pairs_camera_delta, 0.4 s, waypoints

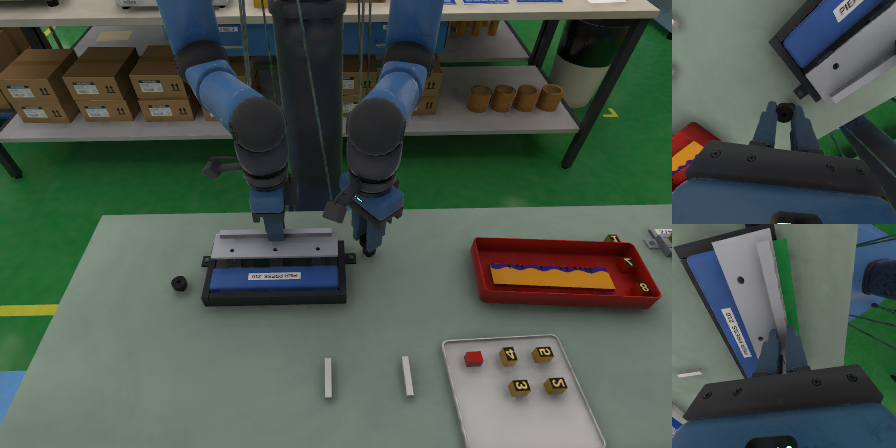R -106 11 742, 1 67 74, -2 -74 67, 11. L 54 22 712, 1 67 74, -64 -56 52, 23. Base. Camera 631, 0 -67 -74

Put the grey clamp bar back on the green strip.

R: position x=-1 y=+2 z=+4 rotation rx=-0.4 ry=-0.5 rz=-0.2 grip=-11 | L: position x=+0 y=+0 z=+0 grip=-23
